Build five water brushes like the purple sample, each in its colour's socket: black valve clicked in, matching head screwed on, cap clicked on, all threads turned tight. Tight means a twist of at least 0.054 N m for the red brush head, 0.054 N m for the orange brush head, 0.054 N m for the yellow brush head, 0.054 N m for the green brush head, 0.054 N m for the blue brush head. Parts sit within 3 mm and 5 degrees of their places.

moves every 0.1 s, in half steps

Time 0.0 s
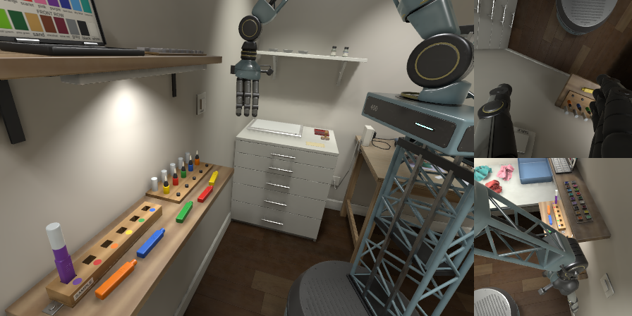C524 R514555497500600500508500400153t500408676i530590678m500590678r470590678e592400483

hold
Ri500503499r500503499
Ri500513494r500513494
Ri500520490r500520490
Ri500528482r500528482
Ri500522485r500522485
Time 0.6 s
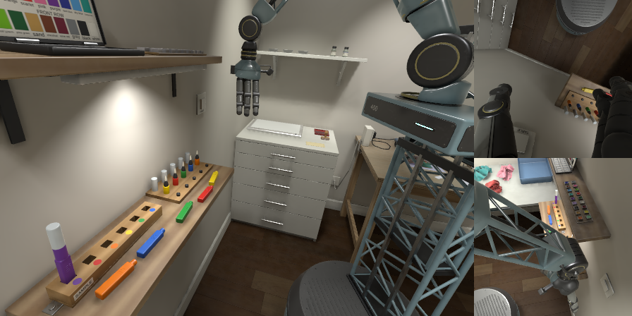C524 R514555497500600500508500400153t500407676i530614666m500590678r470613666e592400483

Ri500515489r500515489
Ri500507494r500507494
hold
Ri500501499r500501499
R508502495t500504500m500497500
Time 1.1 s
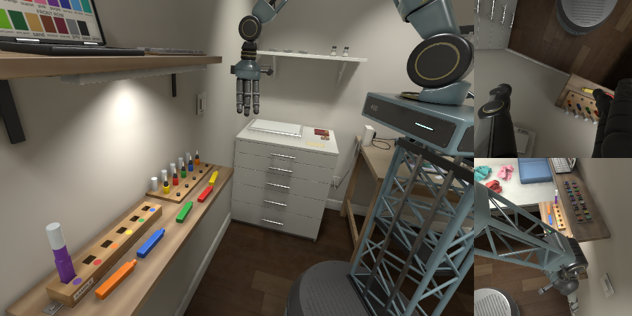C524 R514555497500600500508500400153t500407676i530621661m500590678r470621661e592400483

R523506484t500507500m500493500
R544510469t500510500m500490500
R561514457t500511500m500490500
R568516453t500510499m500490499
R563516457t500508499m500489499
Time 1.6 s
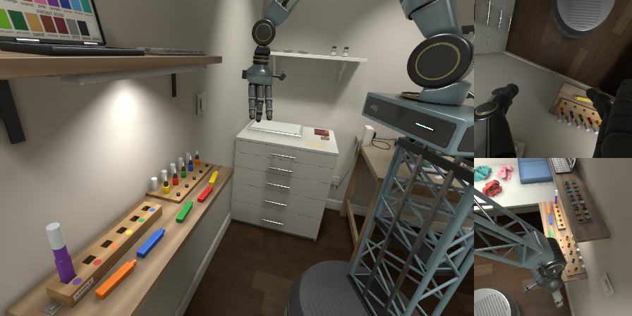C524 R527558488499600500508500400130t500422676i530623659m500575678r470623659e596396479

R551514466t500506499m500489499
R538510475t500506500m500490500
R521504486t500507500m500490500
R508502495t500508500m500489500
Rt500508500m500488500
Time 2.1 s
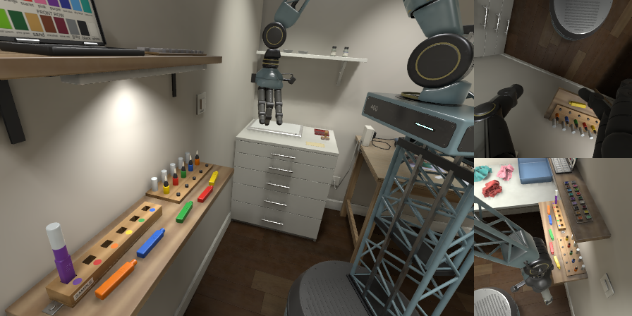C524 R534560484499600500508500400104t500431676i530623659m500559678r470623659e598394476

Rt500509500m500488500
Rt500509500m500488500
Rt500509500m500488500
Rt500509500m500488500
Rt500509500m500488500
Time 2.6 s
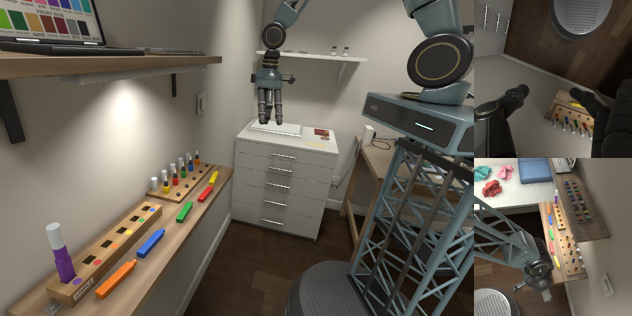C524 R534560484500600500508500400075t500443676i530623659m500541678r470623659e598394476

Rt500509500m500488500 B500500502
Rt500509500m500488500 B500500507
Rt500510500m500488500 B500500514
Rt500511500m500496500 B500500522
R500498498t500512500m500496500 B500500528
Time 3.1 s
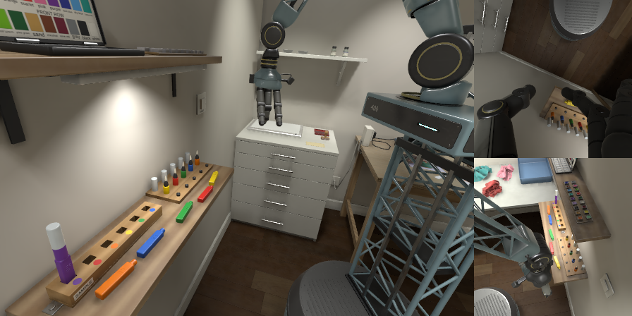C524 R532560478500600499512500401048t500456676i530623659m500527678r470623659e597394474

Rt500512500m500497500 B500500534
R500500498t500512500 B500500540
Rt500512499 B500500546
Rt500507498i500501499m500489497r500501499 B500500551
Rt500501500i500502498m500500501r500502498 B500500557
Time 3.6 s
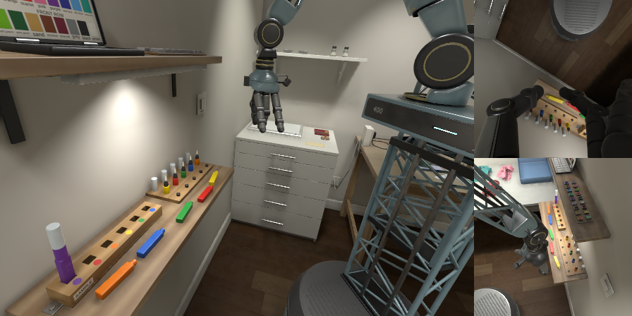C524 R527560457500600499527500404026t500471675i530622659m500520677r470622659e592394464

R501498498t500502501m500501501 B500500562
Rt500503500m500498500 B500500566
Rt500517494i500499500m500476489r500499500 B500500570
Rt500502500i500503497m500502500r500503497 B500500574
Rt500500501i500505496r500505496 B500500578
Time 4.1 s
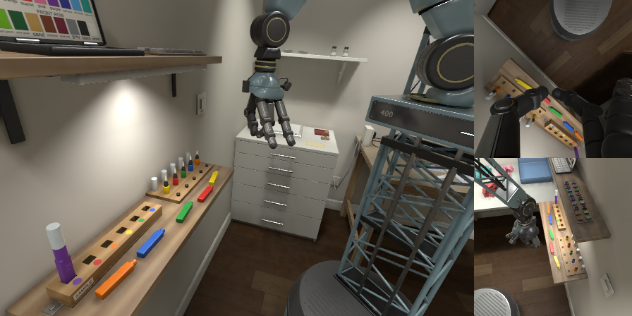C524 R525560428500600499547500412006t500479673i530619662m500508673r470619662e587394446

Ri500505496r500505496 B500500580
R501500498i500505496r500505496 B500500583
B500500584
Ri500501499r500501499 B500500586
R500500500 B500500586
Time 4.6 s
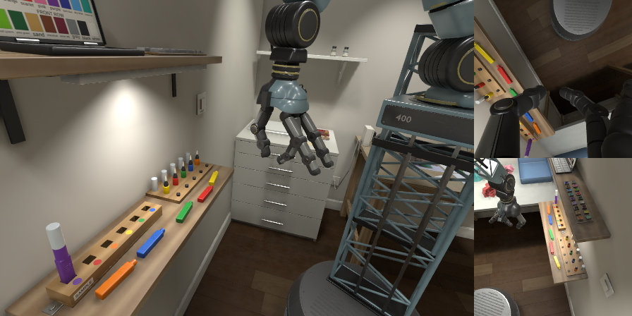C524 R532560388500600500571500429025t500475676i530625657m500523678r470625657e586394424

B500500587
B500500586
B500500586
B500500584
B500500582
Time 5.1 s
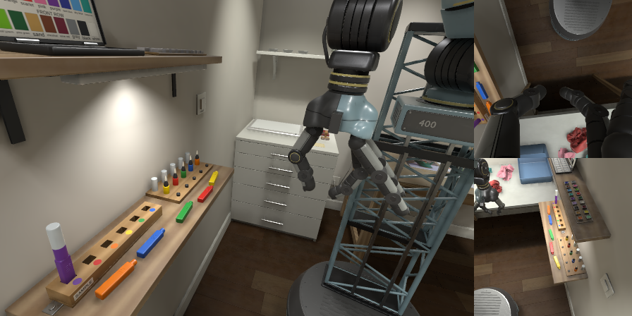C524 R554560349500600500590500456025t500475676i530625657m500523678r470625657e592394402

B500500580
B500500577
B500500574
B500500570
B500500566
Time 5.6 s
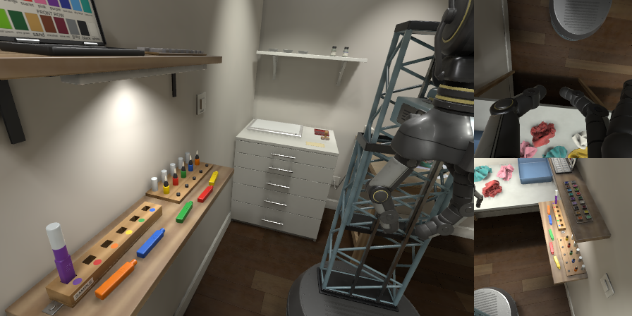C524 R579560324500600500598500481025t500475676i530625657m500523678r470625657e603394385

B500500561
R498500500 B500500556
B500500551
B500500545
B500500539
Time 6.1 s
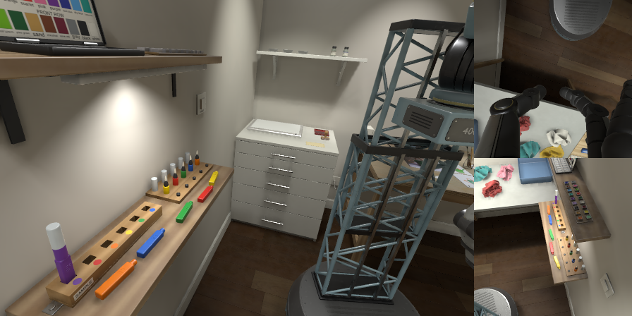C524 R601560311500600500600500499025t500475676i530625657m500523678r470625657e613394375

B500500533
B500500527
R498500502 B500500520
B500500513
B500500507
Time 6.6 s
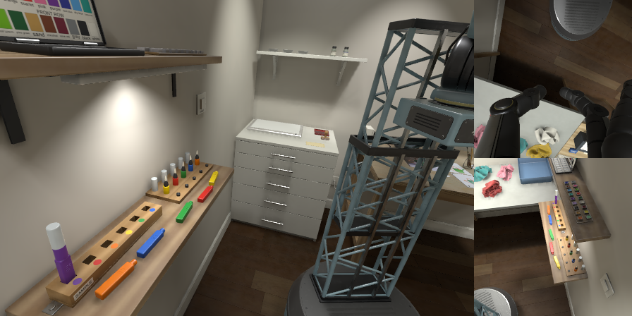C524 R610560307500600500600500507025t500475676i530625657m500523678r470625657e618394371

B504500502
B514500500
B527500499
B540500499
B551500499
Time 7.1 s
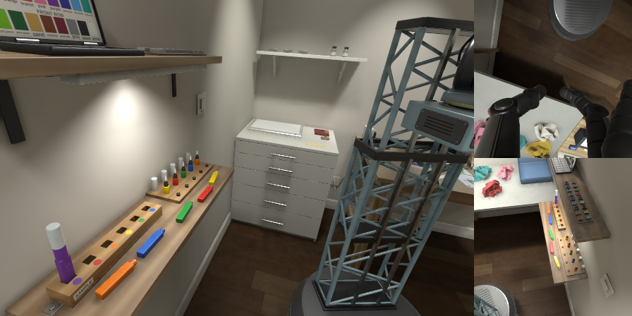C524 R611560295500600499600500507025t500475676i530625657m500523678r470625657e619394361

B560500499
B566500499
B569500499
B569500499
B566500499
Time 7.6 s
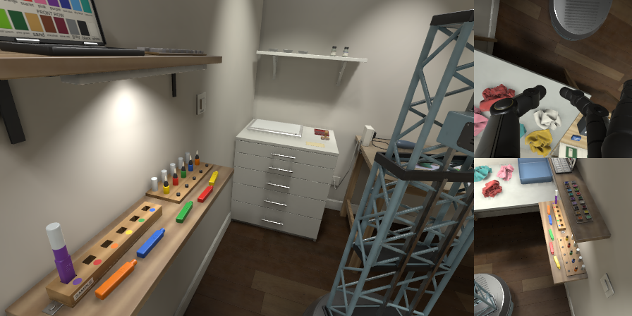C524 R613560261500600500600500507025t500475676i530625657m500523678r470625657e622394329

B561500500
B553500500
B543500500
B530500499
B517500500
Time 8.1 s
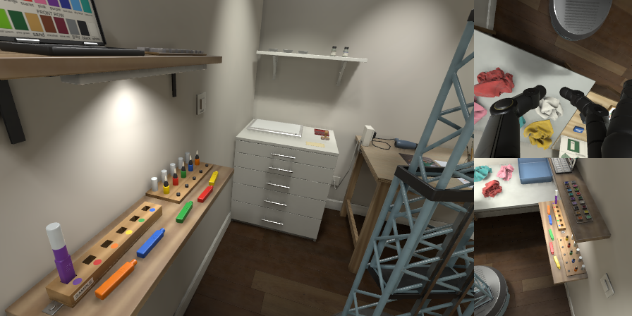C524 R615560240500600500600500507025t500475676i530625657m500523678r470625657e623394304

B506500499
B500500495
B499500488
B500500481
B500500475
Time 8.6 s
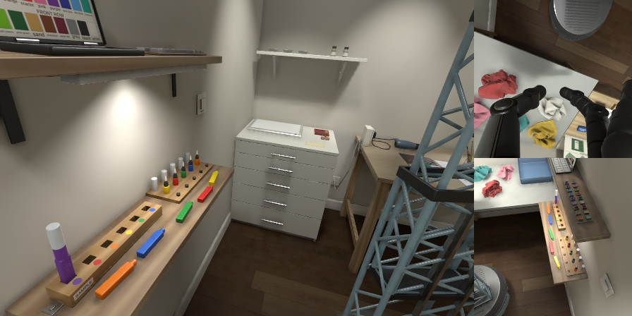C524 R610560240500600500600500503025t500475676i530625657m500523678r470625657e622394304

R498500500 B500500469
B499500463
B500500457
B500500452
B500500446
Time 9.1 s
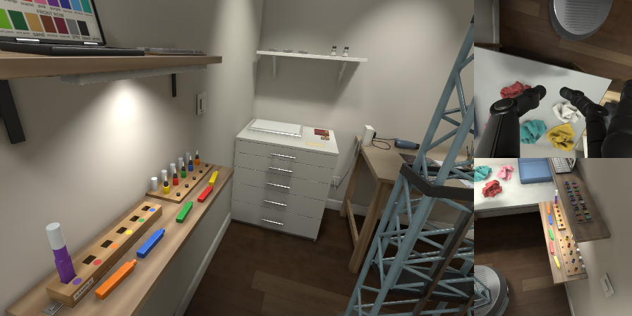C524 R593560250500600500599500489025t500475676i530625657m500523678r470625657e614394311

R498500500 B500500441
B500500437
R498500502 B500500433
B500500428
B500500424
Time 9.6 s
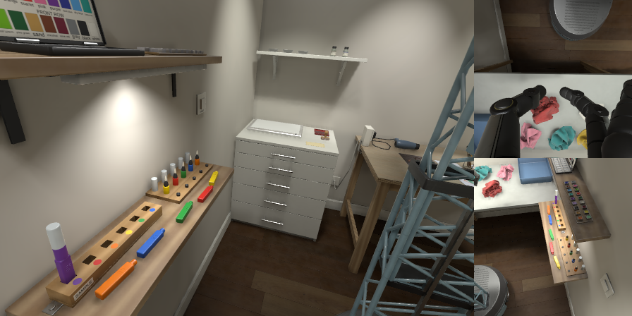C524 R568560271500600500594500466025t500475676i530625657m500523678r470625657e603394324

B500500422
B500500420
B500500417
B500500415
B500500414
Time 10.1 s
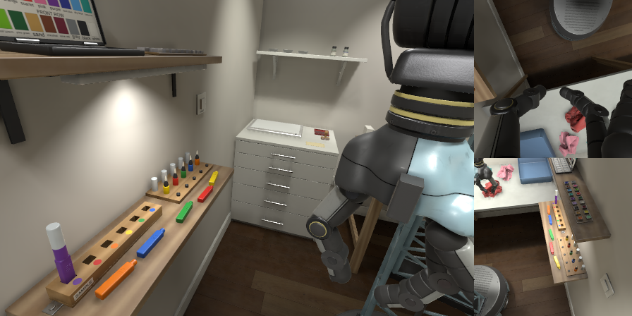C524 R545560303500600499580500440025t500475676i530625657m500523678r470625657e594394344

B500500413
B500500413
B500500413
B500500414
B500500415
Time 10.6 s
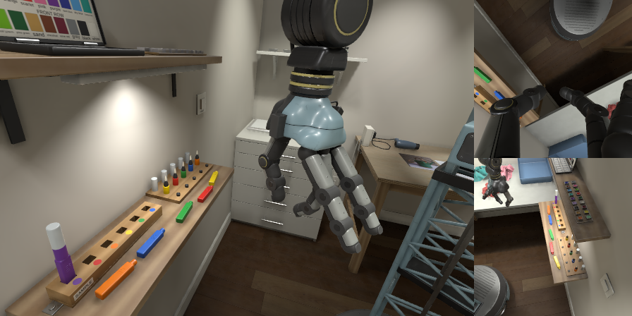C524 R532560342500600499559499419025t500475676i530625657m500523678r470625657e591394367

B500500417
B500500419
B500500422
B500500425
B500500428
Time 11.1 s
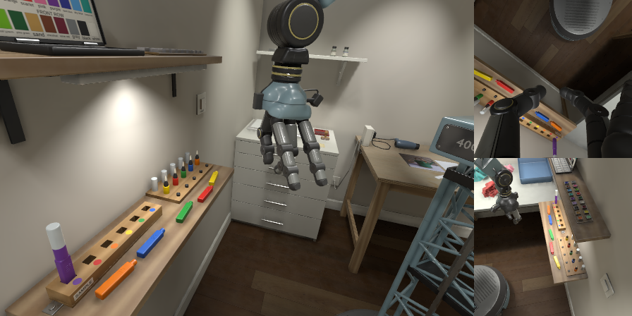C524 R530560380500600499534499406025t500475676i530625657m500523678r470625657e594394388

B500500432
B500500437
B500500442
B500500446
B500500451
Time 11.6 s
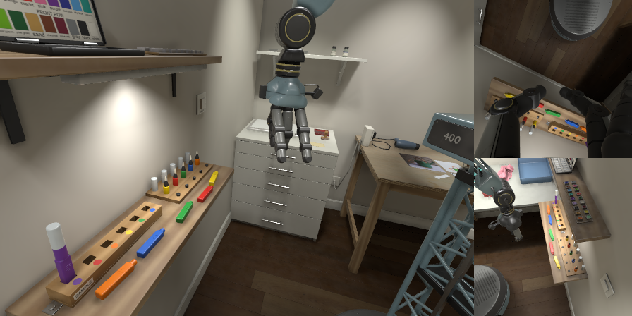C524 R536560406500600499515499401025t500475676i530625657m500523678r470625657e601394403

B500500457
R500498498 B500500464
B500500470
R498500498 B500500475
B500500481
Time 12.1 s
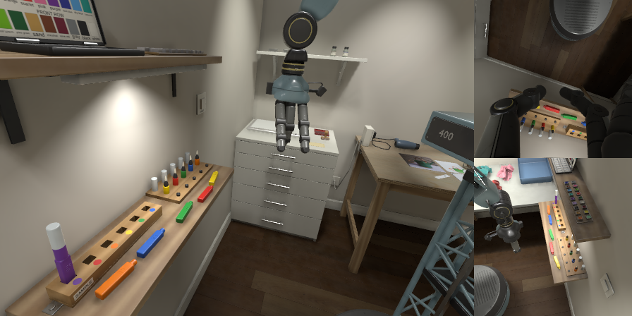C524 R542560423500600500502500400025t500475676i530625657m500523678r470625657e606394411

B500500488
R500500498
hold
hold
hold
hold
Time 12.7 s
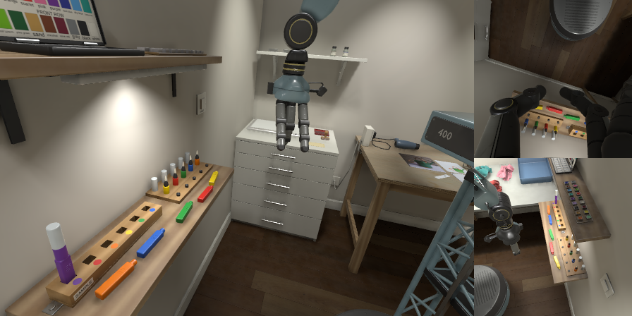C524 R543560424500600500501500400025t500475676i530625657m500523678r470625657e607394412

hold
R498502496498504502500
R494506494496510502500
R490510490494514504500
R484512488492520504500
R482514484490526506500
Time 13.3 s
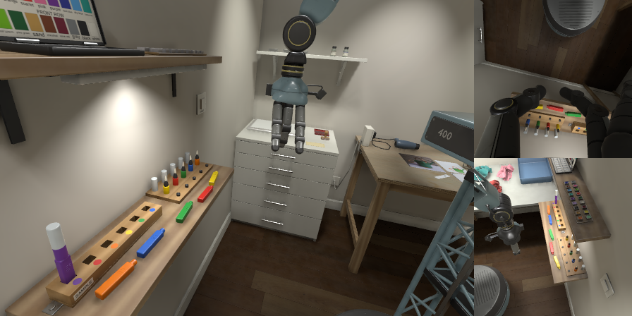C524 R542561423498600497494497400025t500475676i530625657m500523678r470625657e606395414

R480518482488530506500
R476520478486536506500
R470520478484540508500e496522540
R468520476480546508500
R466520478478550508500
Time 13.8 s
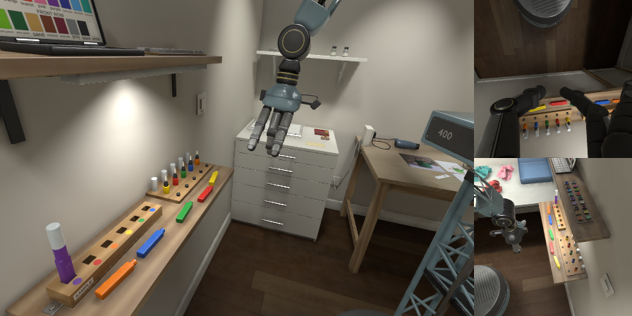C524 R534566417489598486460482410025t500475676i530625657m500523678r470625657e604400421

R460522478476556508500
R456522480476560506500
R454520484474564506500
R452518490472568504500
R452518494468574502500
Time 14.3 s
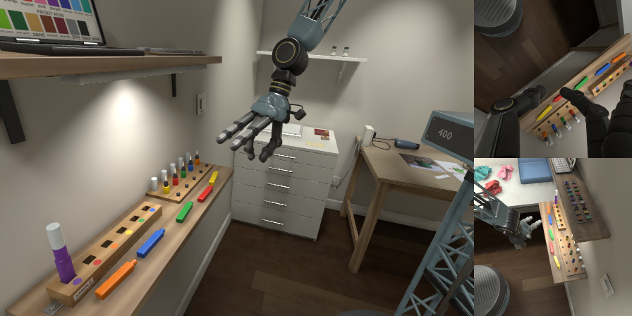C524 R523571412474593475422464449025t500475676i530625657m500523678r470625657e602408432

R452518498466576502500
R454518504466578500500
R456518512464580498500
R456518514462582496500
R462518522462584494500
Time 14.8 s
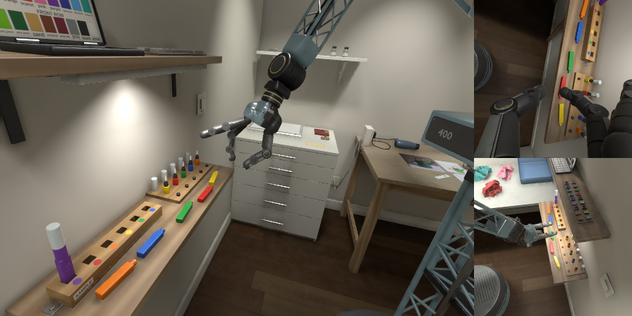C524 R511576413457586471410463522025t500475676i530625657m500523678r470625657e603420447

R468520526460584492500
R472520528458584490500
R478522532458584490500
R484524536458584488500
R492526534456582486500
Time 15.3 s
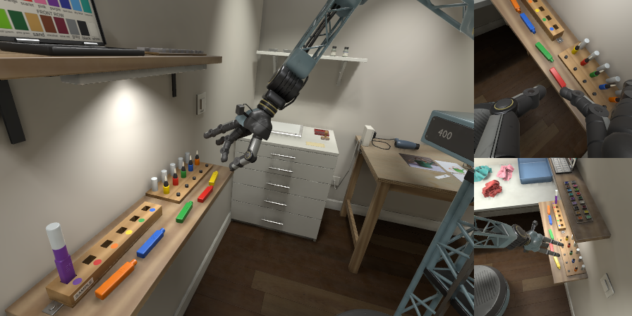C524 R504581421447581477450491586025t500475676i530625657m500523678r470625657e609434463

R496526532456580484500
R500526528458578482500
R506526526458576482500e536562544
R512526524458572482500e542564546
R516524520458568482500e542564542
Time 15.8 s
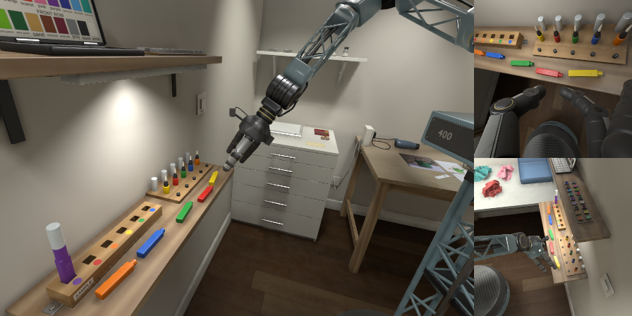C524 R505588428447583483517531594025t500475676i530625657m500523678r470625657e617449474

R516522516460564480500e538556536
R518522510462560480500e534554530
R518518506464556482500e532552526
R518516502464552482500e532548524
R520514500466548482500e530544520
